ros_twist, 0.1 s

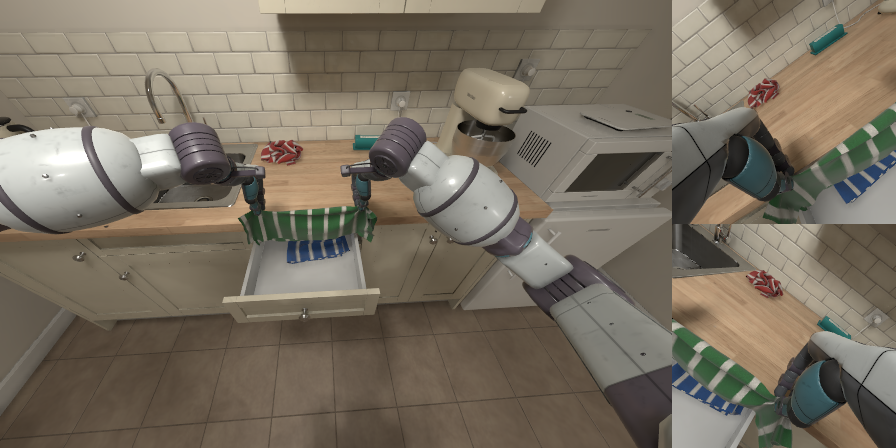R 695 -124 1028, -1 0 -100, 100 10 -1, 0, tips 22 47 153, 30 65 154, 6 63 153. L 703 173 1030, 1 0 -100, -100 7 -1, 0, tips 20 -46 154, 29 -62 155, 5 -60 154. Base. Head -5 45. Camera 196 -7 1448, 70 -6 -71, -9 -100 0

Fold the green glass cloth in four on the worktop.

right_twist: {linear: {x: -0.008, y: 0.001, z: -0.045}, angular: {x: 0.00, y: 0.00, z: 0.00}}
right_gripper: {position: 0.000}
right_thumb: {thumb_x: 0.000, thumb_y: 0.000, thumb_z: 0.000}
right_index: {index_x: 0.000, index_y: 0.000, index_z: 0.000}
right_middle: {middle_x: 0.000, middle_y: 0.000, middle_z: 0.000}
left_twist: {linear: {x: 0.003, y: 0.001, z: -0.053}, angular: {x: 0.00, y: 0.00, z: 0.00}}
left_gripper: {position: 0.000}
left_thumb: {thumb_x: 0.000, thumb_y: 0.000, thumb_z: 0.000}
left_index: {index_x: 0.000, index_y: 0.000, index_z: 0.000}
left_middle: {middle_x: 0.000, middle_y: 0.000, middle_z: 0.000}
cmd_vel: {linear: {x: 0.000, y: 0.000}, angular: {z: 0.00}}
head: {pan: 0.00, tilt: 0.00}
